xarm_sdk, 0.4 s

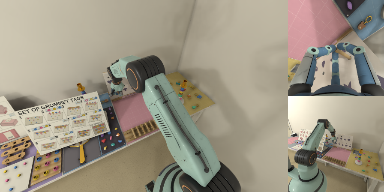R 671 103 946, 24 1 -97, 93 30 23, 9, tips 0 -9 144, 13 5 145, -13 5 145. Base. Head -25 47. Camera 41 176 1562, 62 -29 -73, -42 -91 0
arm.set_servo_cartesian([671.1, 103.1, 946.5, 166.5, 3.8, 106.8])
arm.set_gripper_position(51)
arm.move_thumb(0.0, -9.1, 143.6)
arm.move_index(12.9, 4.9, 145.5)
arm.move_middle(-13.0, 5.1, 145.4)
base.move(0.0, 0.0, 0.0)
head.move(-25.0, 47.0)

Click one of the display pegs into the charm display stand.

arm.set_servo_cartesian([674.9, 103.1, 945.8, 166.5, 3.8, 106.8])
arm.set_gripper_position(0)
arm.move_thumb(0.0, -7.5, 142.3)
arm.move_index(1.9, 3.9, 140.5)
arm.move_middle(-3.4, 2.1, 140.7)
base.move(0.2, 0.2, 0.0)
